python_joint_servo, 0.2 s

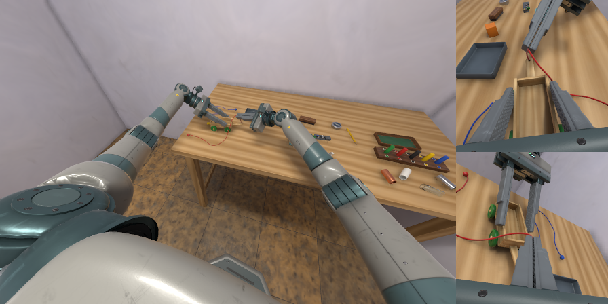R joints 59 -5 -56 56 -97 40 -73, 763 282 94, 27 88 -40, 88 -6 47, 1. L joints 49 39 -25 54 -80 85 -78, 747 358 56, 25 -80 -54, -95 -30 1, 59. Torso joints 667. Camera 127 37 589, 59 29 -75, 44 -90 0
right.servo_j([1.030, -0.079, -0.981, 0.971, -1.701, 0.692, -1.279])
right.gripper.move(0.001)
left.servo_j([0.862, 0.688, -0.430, 0.935, -1.390, 1.483, -1.368])
left.gripper.move(0.059)
torso.move(0.667)

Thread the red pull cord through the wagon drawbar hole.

right.servo_j([1.026, -0.075, -0.977, 0.967, -1.693, 0.694, -1.295])
right.gripper.move(0.000)
left.servo_j([0.861, 0.689, -0.430, 0.937, -1.391, 1.482, -1.368])
left.gripper.move(0.050)
